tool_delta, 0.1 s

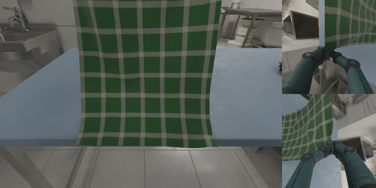R 125 -106 346, -61 56 57, 0 -72 70, 0, tips 0 0 144, 12 0 146, -12 7 149. L -145 -105 346, 9 70 70, 0 71 -71, 0, tips 0 7 146, 12 0 147, -12 -5 147. Base. Head 0 34. Camera 1065, 0 57 83, 100 0 0

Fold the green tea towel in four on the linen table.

R487503516499499500500t500521486i500482490m500476487 L498496520502500500500t500474484i500520489m500521489 B500500500
